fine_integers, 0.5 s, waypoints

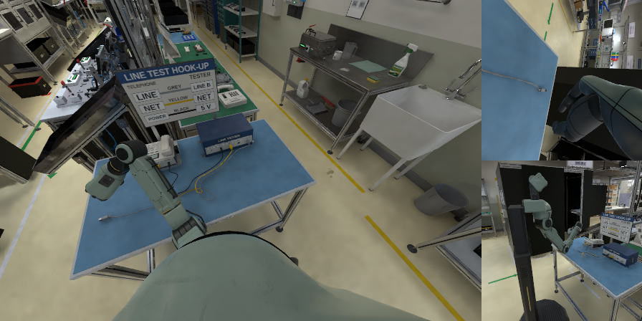R 538 447 141, 49 54 -68, -81 57 -13, 12, tips 19 34 148, 21 78 150, 8 52 89, -13 49 79. Base. Head -12 50. Camera 105 -15 716, 63 -13 -77, -20 -98 0
53794,44664,14063,-11354,20526,3291,1184,1919,3440,14816,2074,7832,14975,791,5237,8950,-1328,4856,7923,0,0,0,-2013,8780

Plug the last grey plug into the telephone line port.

48938,51785,9527,-16903,17492,8365,1147,1930,3395,14808,2047,7828,14976,772,5213,8998,-1333,4896,7864,18,0,-5,-2009,8780
